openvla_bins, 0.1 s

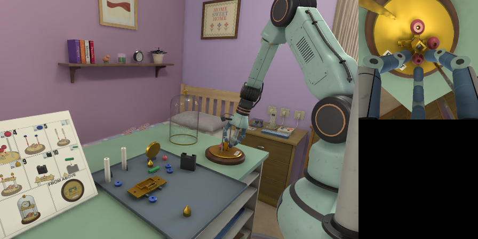R 245 109 1037, -25 91 33, 20 -28 94, 26, tips 0 -21 147, 18 10 147, -18 11 146. Base. Camera 1298, 3 -96 -27

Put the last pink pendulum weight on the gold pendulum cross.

129 125 127 128 128 128 48 128 128 128 128 128 128 128 128 128 128 128 128
